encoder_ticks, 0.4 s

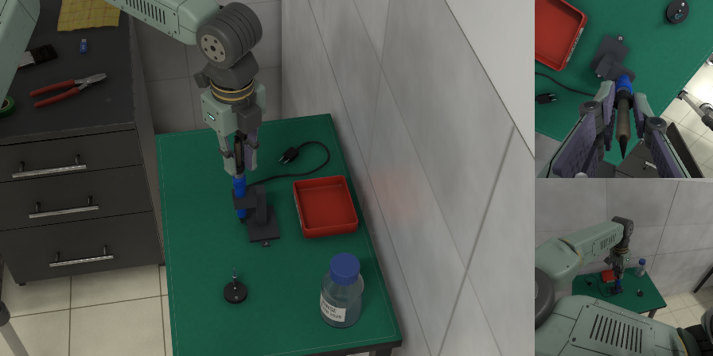R joints -78 110 84 119 70 85 -166, 624 114 176, 0 0 -100, -82 -58 0, 18. Torso joints 510. Camera 619 -687 1020, 4 67 -74, 100 -8 -2
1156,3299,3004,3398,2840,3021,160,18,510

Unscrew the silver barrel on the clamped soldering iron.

1158,3298,3002,3394,2839,3025,168,28,510
